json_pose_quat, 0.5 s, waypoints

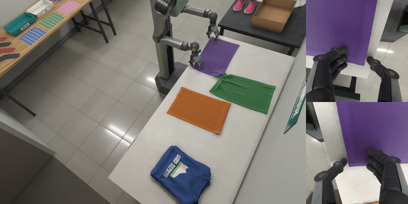R 349 -221 820, 8 0 -100, 100 0 8, 50, tips 0 -35 145, 23 32 147, 0 32 147, -23 33 147. L 344 196 822, 9 0 -100, -100 -1 -9, 49, tips 0 34 145, 23 -33 147, 0 -33 147, -23 -32 147. Base. Camera 829 -1412 2266, -37 39 -84, 85 51 -14
{"right": {"position": [0.349, -0.221, 0.820], "rotation": [0.029, 0.707, 0.706, 0.029], "gripper": 0.050, "thumb": [0.000, -0.035, 0.145], "index": [0.023, 0.032, 0.147], "middle": [0.000, 0.032, 0.147], "ring": [-0.023, 0.033, 0.147]}, "left": {"position": [0.344, 0.196, 0.822], "rotation": [0.032, -0.711, 0.702, -0.035], "gripper": 0.049, "thumb": [0.000, 0.034, 0.145], "index": [0.023, -0.033, 0.147], "middle": [0.000, -0.033, 0.147], "ring": [-0.023, -0.032, 0.147]}, "base": [0.000, 0.000, 0.000]}

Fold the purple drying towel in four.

{"right": {"position": [0.357, -0.221, 0.819], "rotation": [0.030, 0.706, 0.706, 0.031], "gripper": 0.034, "thumb": [0.000, -0.028, 0.145], "index": [0.023, 0.023, 0.147], "middle": [0.000, 0.023, 0.147], "ring": [-0.023, 0.023, 0.147]}, "left": {"position": [0.352, 0.195, 0.820], "gripper": 0.032, "thumb": [0.000, 0.025, 0.145], "index": [0.023, -0.023, 0.147], "middle": [0.000, -0.023, 0.147], "ring": [-0.023, -0.023, 0.147]}}
